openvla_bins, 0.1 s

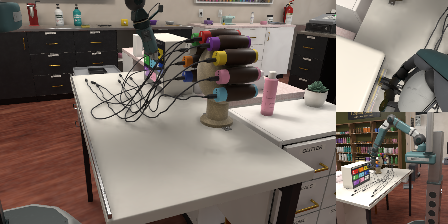R -49 -226 1159, 17 40 90, 18 89 -43, 0, tips 18 35 106, 19 55 108, 7 45 62. Camera 370, 2 -93 -36

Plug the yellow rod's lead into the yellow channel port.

129 128 128 128 128 128 0 128 128 128 128 128 128 128 128 128
